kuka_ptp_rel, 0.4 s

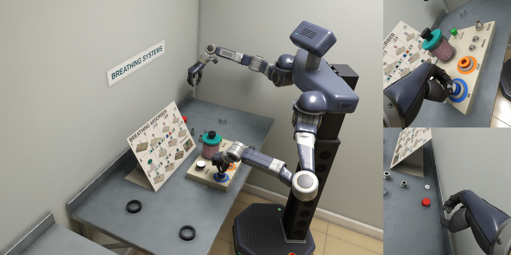R joints 69 82 -71 56 100 -75 -46, 550 -484 1054, 0 1 -100, 87 50 0, 19, tips 15 30 124, 24 65 126, 7 64 125, -10 40 66, -21 39 60. L joints 75 64 -100 107 84 -56 -37, 406 173 917, 1 -2 -100, -42 91 -3, 3, tips 15 -38 124, 24 -56 125, 6 -54 125, -11 -43 56, -22 -42 51. Torso joints 627. Base. Camera 562 1318 1928, 0 -83 -56, -100 -2 3

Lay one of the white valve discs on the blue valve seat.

R: GRIP(19.5)
L: PTP_REL {A1 0.08, A2 -0.96, A3 -0.96, A4 -0.88, A5 -0.70, A6 0.68, A7 -0.85}
L: GRIP(0.0)
